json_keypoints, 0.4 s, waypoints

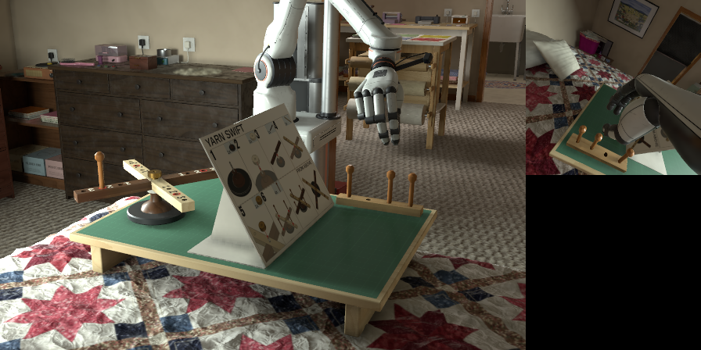R 491 526 971, 26 23 -94, 96 2 27, 34, tips 21 39 177, 34 94 178, 9 94 178, -14 57 94, -31 55 85. Base. Camera 1986 886 1348, -86 -41 -30, -43 90 0
{"arm": {"points": [459.9, 498.1, 1083.9, 464.5, 525.5, 964.1, 516.7, 526.4, 978.6], "thumb": [21.4, 38.8, 176.9], "index": [34.0, 94.3, 177.6], "middle": [9.0, 94.1, 177.9], "ring": [-13.9, 57.2, 93.5], "little": [-30.6, 55.5, 84.6]}, "base": [0.0, 0.0, 0.000]}

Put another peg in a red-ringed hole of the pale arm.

{"arm": {"points": [443.9, 543.8, 1024.5, 448.1, 572.1, 904.8, 500.4, 574.1, 919.4], "thumb": [21.7, 38.6, 176.4], "index": [34.1, 94.5, 177.6], "middle": [9.1, 94.3, 177.9], "ring": [-14.0, 57.2, 93.6], "little": [-30.1, 55.6, 84.5]}}
